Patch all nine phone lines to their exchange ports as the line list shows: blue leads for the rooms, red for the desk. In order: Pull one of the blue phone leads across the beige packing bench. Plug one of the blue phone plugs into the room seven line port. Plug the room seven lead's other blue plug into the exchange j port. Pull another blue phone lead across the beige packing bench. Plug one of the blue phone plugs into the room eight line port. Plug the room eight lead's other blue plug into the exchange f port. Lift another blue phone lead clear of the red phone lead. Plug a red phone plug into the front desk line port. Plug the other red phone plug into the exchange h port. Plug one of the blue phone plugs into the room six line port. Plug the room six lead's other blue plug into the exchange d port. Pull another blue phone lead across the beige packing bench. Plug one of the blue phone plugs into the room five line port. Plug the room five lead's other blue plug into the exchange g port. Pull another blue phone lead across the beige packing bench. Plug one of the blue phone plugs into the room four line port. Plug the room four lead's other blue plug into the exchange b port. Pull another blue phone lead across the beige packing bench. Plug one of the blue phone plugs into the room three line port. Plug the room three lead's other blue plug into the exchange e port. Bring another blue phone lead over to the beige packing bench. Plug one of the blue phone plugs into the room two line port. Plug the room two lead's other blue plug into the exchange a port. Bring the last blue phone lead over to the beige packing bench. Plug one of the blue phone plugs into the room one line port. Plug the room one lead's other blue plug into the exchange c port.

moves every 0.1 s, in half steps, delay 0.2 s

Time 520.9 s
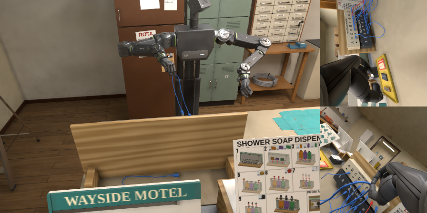C533 R517653568520587455537450421000t514534592i517544592m506538553r492536546l482535542e439638651 L646707593552568448571500570016t514481590i514441592m505464562r492466555l482467550e689652682

B501533496
B501528497
B501524498
B501519498
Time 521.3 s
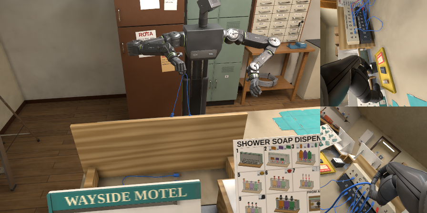C533 R530653569520587454536450421000t514534592i517544592m506538553r492536546l482535542e453638653 L659707593551568447572500570016t514481590i514441592m505464562r492466555l482467550e703652681

B500514498
B500509499
B500505500
hold
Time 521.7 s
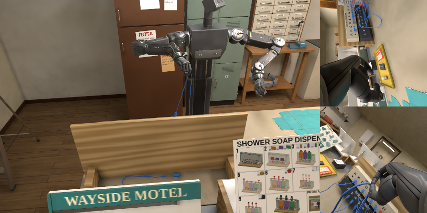C533 R536653570520587454535450421000t514534592i517544592m506538553r492536546l482535542e459638654 L665707593551568447572500569016t514481590i514441592m505464562r492466555l482467550e710652681

hold
hold
hold
hold
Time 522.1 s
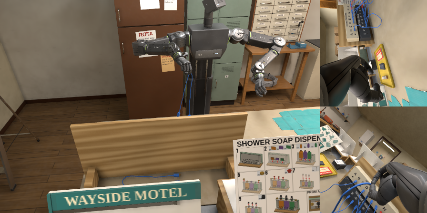C533 R536653569520587454535450421000t514534592i517544592m506538553r492536546l482535542e459638654 L665707593551568447572500569016t514481590i514441592m505464562r492466555l482467550e710652681

hold
hold
hold
hold
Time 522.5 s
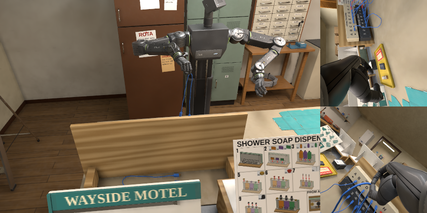C533 R536653570520587454535450421000t514534592i517544592m506538553r492536546l482535542e459638654 L665707593551568447572500569016t514481590i514441592m505464562r492466555l482467550e710652681

hold
hold
hold
hold
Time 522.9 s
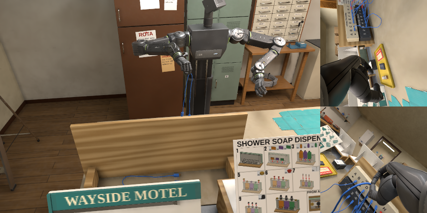C533 R536653569520587454535450421000t514534592i517544592m506538553r492536546l482535542e459638654 L665707593551568447572500569016t514481590i514441592m505464562r492466555l482467550e710652681

hold
hold
hold
hold
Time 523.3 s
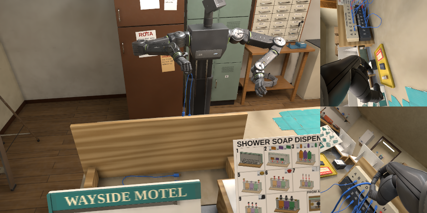C533 R536653569520587454535450421000t514534592i517544592m506538553r492536546l482535542e459638654 L665707593551568447572500569016t514481590i514441592m505464562r492466555l482467550e710652681

hold
hold
hold
hold
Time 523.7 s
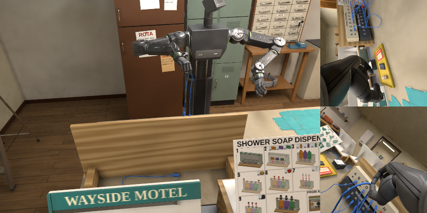C533 R536653570520587454535450421000t514534592i517544592m506538553r492536546l482535542e459638654 L665707593551568447572500569016t514481590i514441592m505464562r492466555l482467550e710652681

hold
hold
hold
hold
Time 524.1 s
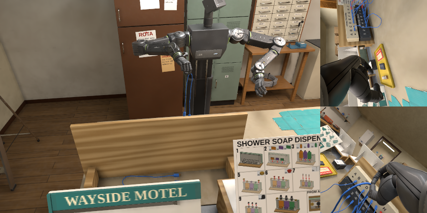C533 R536653570520587454535450421000t514534592i517544592m506538553r492536546l482535542e459638654 L665707593551568447572500569016t514481590i514441592m505464562r492466555l482467550e710652681

hold
hold
hold
hold
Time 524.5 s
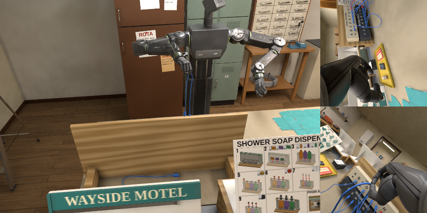C533 R536653570520587454535450421000t514534592i517544592m506538553r492536546l482535542e459638654 L665707593551568447572500569016t514481590i514441592m505464562r492466555l482467550e710652681

R506498501
R512500498
R523500493498500500500
R532502488
R544502483496500498500
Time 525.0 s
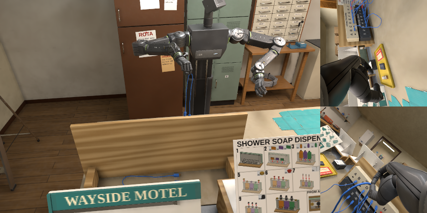C533 R537653569520587454535450421000t514534592i517544592m506538553r492536546l482535542e460639652 L665707593551568447572500569016t514481590i514441592m505464562r492466555l482467550e710652681

R557502481496500498500
R569504477496500498500
R578504472494500497500
R589506465
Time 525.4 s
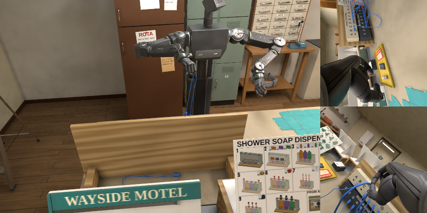C533 R545654566521586453535449422000t514534592i517544592m506538553r492536546l482535542e465642643 L665707593551568447572500569016t514481590i514441592m505464562r492466555l482467550e710652681

R600506460492502497500t502514491i502488491e575524415
R612506458492502497500t503516489i503486489e588522412
R619506455492500497500t503518487i503484487
R618506457492500497500t504520486i504482486
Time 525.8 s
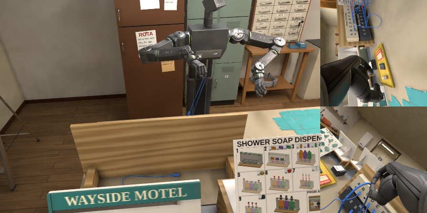C533 R561655559522584450534446423000t514534592i516544592m506538553r492536546l482535542e478646628 L665707593551568447572500569016t514481590i514441592m505464562r492466555l482467550e710652681

R612506458492500497500t505521483i505481484
R602506462492500497500t505523481i505480482
R591504465492500497500
R578504472492502497500e577508467
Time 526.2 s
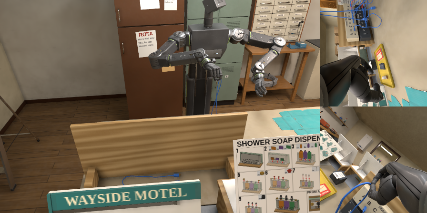C533 R581656551523582447533443425000t514534592i516543592m506538553r492536546l482535542e495649617 L665707593551568447572500569016t514481590i514441592m505464562r492466555l482467550e710652681

R568502474
R553502480
R542502485496500498500
R527510493
